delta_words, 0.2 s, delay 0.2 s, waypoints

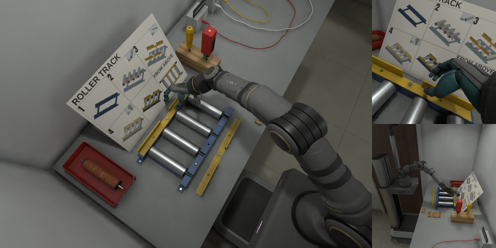R -55 729 358, -31 88 -36, -82 -5 57, 25, tips 13 20 104, 20 58 105, 6 58 105. Base. Camera 813, 0 94 35, 100 0 0

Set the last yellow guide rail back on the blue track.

R right 50 up 23 near 24 tipaway 0t500500500i500500500m500500500 B500500500
